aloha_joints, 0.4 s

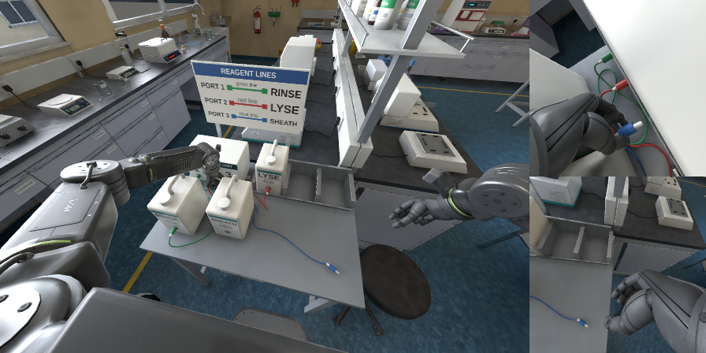R joints 98 82 -101 127 84 -70 82, 406 -272 272, -28 47 -84, 78 -39 -48, 28, tips 13 19 104, 20 60 106, 5 60 105, -9 34 56, -18 33 50. L joints 68 46 -92 73 75 -66 132, 571 287 82, 17 -56 -81, 11 -81 58, 10, tips 13 -25 104, 22 -47 105, 5 -48 105, -8 -36 47, -18 -35 42. Torso joints 870. Base. Camera 130 15 688, 65 13 -75, 20 -98 0
[1.188, 0.804, -1.603, 1.276, 1.316, -1.159, 2.305, 0.12, 0.013, -0.025, 0.104, 0.022, -0.047, 0.105, 0.005, -0.048, 0.105, -0.008, -0.036, 0.047, -0.018, -0.035, 0.042, 1.705, 1.430, -1.769, 2.209, 1.467, -1.228, 1.424, 0.35, 0.013, 0.019, 0.104, 0.020, 0.060, 0.106, 0.005, 0.060, 0.105, -0.009, 0.034, 0.056, -0.018, 0.033, 0.050, 0.870, 0.000, 0.000, 0.000]

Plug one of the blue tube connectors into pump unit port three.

[1.163, 0.750, -1.599, 1.169, 1.346, -1.145, 2.198, 0.00, 0.017, -0.040, 0.100, 0.017, -0.035, 0.100, 0.005, -0.045, 0.104, -0.008, -0.036, 0.046, -0.018, -0.035, 0.043, 1.705, 1.430, -1.769, 2.209, 1.467, -1.228, 1.424, 0.35, 0.013, 0.019, 0.104, 0.020, 0.061, 0.105, 0.005, 0.060, 0.105, -0.009, 0.034, 0.056, -0.018, 0.033, 0.050, 0.870, 0.000, 0.000, 0.000]
